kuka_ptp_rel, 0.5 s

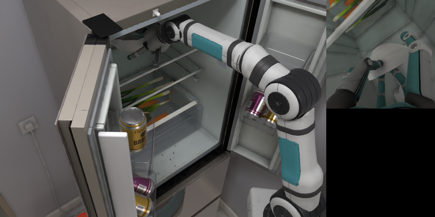R joints 45 15 84 0 31 0, 580 -514 1515, 55 -54 -63, 45 -44 77, 15, tips 0 -2 143, 78 -25 148, 10 19 143, -11 19 143, -78 -26 148. Torso joints 900. Camera 379 503 2224, 9 -69 -72, -99 -13 0

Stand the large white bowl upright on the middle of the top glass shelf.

PTP_REL {A1 -0.09, A2 0.05, A3 0.18, A4 -0.15, A5 -0.22, A6 0.18}
GRIP(0.0)
